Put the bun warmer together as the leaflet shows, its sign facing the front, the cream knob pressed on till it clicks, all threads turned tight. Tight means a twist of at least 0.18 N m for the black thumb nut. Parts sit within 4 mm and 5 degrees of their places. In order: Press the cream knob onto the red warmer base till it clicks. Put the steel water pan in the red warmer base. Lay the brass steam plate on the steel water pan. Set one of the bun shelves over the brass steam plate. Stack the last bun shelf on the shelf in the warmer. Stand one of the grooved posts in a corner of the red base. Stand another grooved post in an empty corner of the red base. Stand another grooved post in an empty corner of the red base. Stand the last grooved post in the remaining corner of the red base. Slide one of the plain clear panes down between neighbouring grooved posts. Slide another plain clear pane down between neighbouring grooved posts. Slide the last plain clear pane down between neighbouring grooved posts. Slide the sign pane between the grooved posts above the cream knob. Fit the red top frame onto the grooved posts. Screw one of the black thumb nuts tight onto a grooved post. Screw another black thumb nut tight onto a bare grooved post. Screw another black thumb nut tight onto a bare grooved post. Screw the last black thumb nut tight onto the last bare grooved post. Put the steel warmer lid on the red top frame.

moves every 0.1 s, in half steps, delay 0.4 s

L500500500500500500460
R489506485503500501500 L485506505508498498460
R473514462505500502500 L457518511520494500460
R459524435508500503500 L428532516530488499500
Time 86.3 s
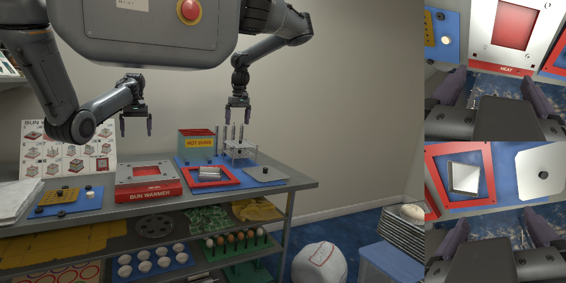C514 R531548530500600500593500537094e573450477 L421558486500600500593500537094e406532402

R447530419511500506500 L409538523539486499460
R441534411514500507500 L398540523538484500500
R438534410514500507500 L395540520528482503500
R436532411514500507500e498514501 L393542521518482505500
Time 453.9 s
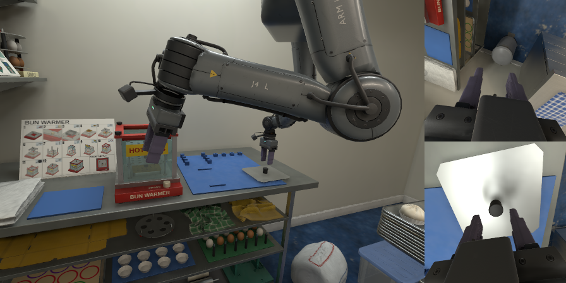C514 R576602548500600500541500409048e587512469 L463544381468594513540526412042e554507342

R502546499
R502538499
R500528500500500500460
R500518500500500500460e506498513
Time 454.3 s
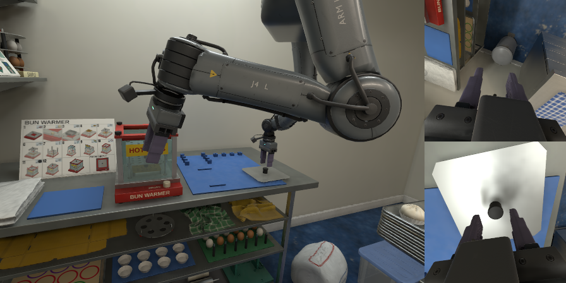C514 R576606547500600500541500409048e588512470 L463544381468594513540526412042e554507342

R500508500500500500460
hold
R497500499500500500460
R499500498
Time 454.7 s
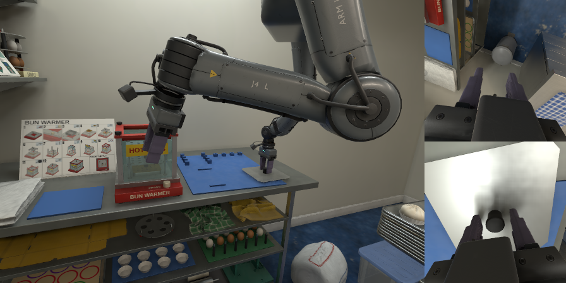C514 R576615547500600500541499409048e588511474 L463544381468594513540526412042e554507342

hold
hold
hold
hold
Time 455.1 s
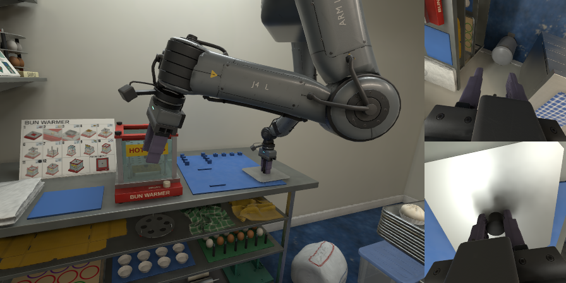C514 R577616547500600500541500409029e589511475 L463544381468594513540526412042e555507343

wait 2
R485468496
R468436493
R438422491
R411420484
R394422481
R392426482500502500500
R394426486
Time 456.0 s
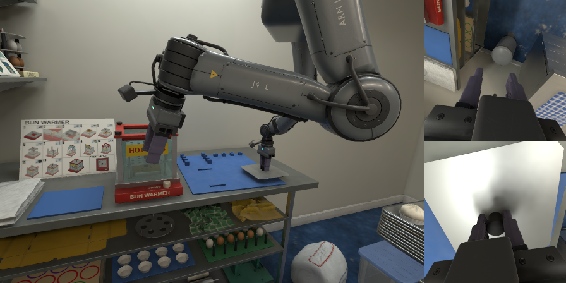C514 R573609546500600499541499409029e588512470 L463544381468594513540526412042e555507343

R392426486
R394426486
R394426486500502500500
R395426487
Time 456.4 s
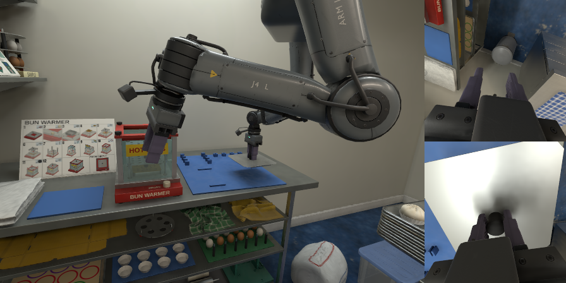C514 R552593541501600499540499408029e579514462 L463544381468594513540526412042e555507343

R393426488
R394428486501500502500e450500521
R394428486e445498524
R396428485e442494527
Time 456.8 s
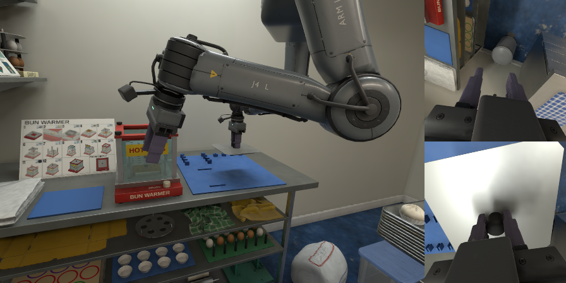C514 R529577538501600499539499408029e570514460 L463544381468594513540526412042e555507343

R395426483500502500500e439490531
R394426481e437488530
R393432479e435484530
R387454476e436480532
